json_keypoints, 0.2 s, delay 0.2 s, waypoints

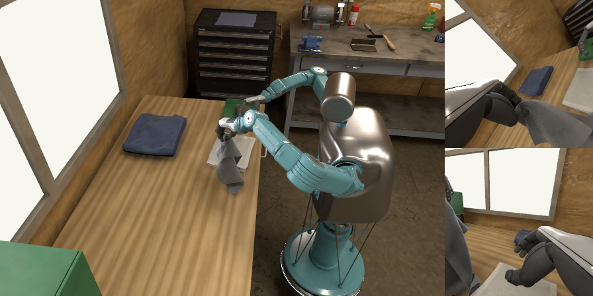R 504 -205 1032, 20 65 -73, 97 -3 25, 39, tips 15 20 124, 21 74 125, 4 74 125. L 564 104 1138, 21 -12 -97, -84 48 -24, 0, tips 22 -44 123, 22 -58 126, 5 -49 123. Base. Camera 409 1161 1979, 12 -76 -64, -99 -16 1
{"right": {"points": [479.8, -283.0, 1119.8, 475.4, -204.0, 1024.9, 533.0, -205.6, 1039.4], "thumb": [14.8, 19.7, 124.2], "index": [21.1, 74.0, 125.0], "middle": [3.6, 74.3, 125.5]}, "left": {"points": [538.9, 118.3, 1254.4, 555.5, 109.0, 1135.5, 572.4, 99.4, 1140.3], "thumb": [22.1, -43.9, 123.0], "index": [22.0, -58.0, 126.4], "middle": [5.4, -49.3, 123.2]}, "base": [0.0, 0.0, 0.000]}

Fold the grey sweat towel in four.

{"right": {"points": [479.6, -282.7, 1120.3, 475.7, -204.0, 1025.1, 533.0, -205.6, 1039.8], "thumb": [15.1, 19.9, 124.2], "index": [21.0, 74.1, 124.9], "middle": [3.7, 74.3, 125.4]}, "left": {"points": [554.5, 158.0, 1216.5, 566.0, 156.0, 1096.6, 585.5, 153.4, 1100.2], "thumb": [21.3, -77.0, 103.8], "index": [18.6, -28.3, 111.3], "middle": [5.0, -42.0, 118.8]}, "base": [-0.1, -0.4, 0.000]}
